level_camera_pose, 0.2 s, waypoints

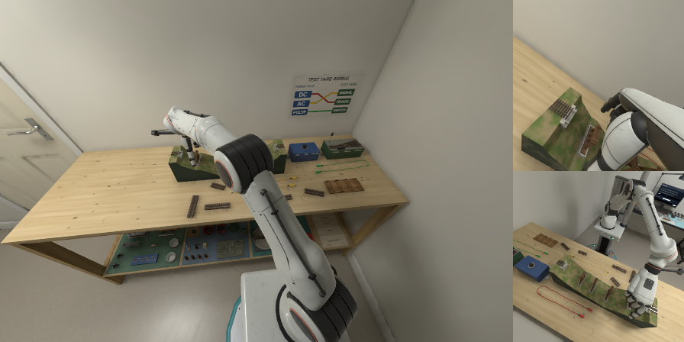R -319 583 698, 0 100 -1, -10 1 99, 99, tips 21 -15 175, 22 148 176, 9 62 105, -14 57 91, -31 56 82. Base. Camera 725, 0 72 70, 100 0 0
R420646425500600499490501599099t500500500i500500500m500500500r500500500l500500500 B500500500

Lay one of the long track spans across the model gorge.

R420646425500600499490500599098t500502501i500498501r500500503l501500502
